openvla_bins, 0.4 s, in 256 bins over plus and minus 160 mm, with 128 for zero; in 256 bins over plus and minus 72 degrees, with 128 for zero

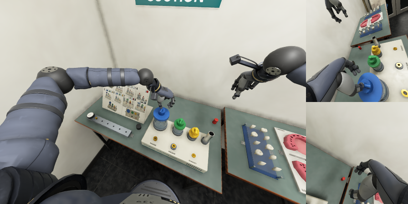R 390 -46 483, 0 69 73, 51 -62 59, 52, tips 15 13 124, 24 80 126, 7 80 125, -10 40 66, -21 39 60. L 70 23 584, -1 69 73, -98 14 -15, 30, tips 16 -25 125, 24 -70 125, 7 -69 125, -9 -40 66, -21 -39 60. Base. Camera 1472, 0 -68 -73

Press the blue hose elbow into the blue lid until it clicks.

128 128 128 128 128 128 138 128 128 128 128 128 128 128 128 128 128 128 128 128 128 128 116 131 128 128 128 128 82 127 128 128 128 128 128 128 128 128 128 128 128 128 128 128 128 128 128
